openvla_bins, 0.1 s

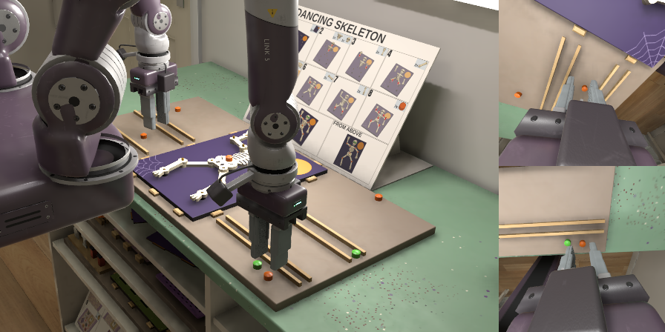R 29 131 949, -2 89 46, 70 34 -63, 30. L -202 -100 1382, -2 89 45, -62 34 -71, 30. Base. Camera 610, 2 -89 -46

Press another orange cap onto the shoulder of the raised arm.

128 128 128 128 128 128 81 122 127 129 128 128 128 81 128 128 128
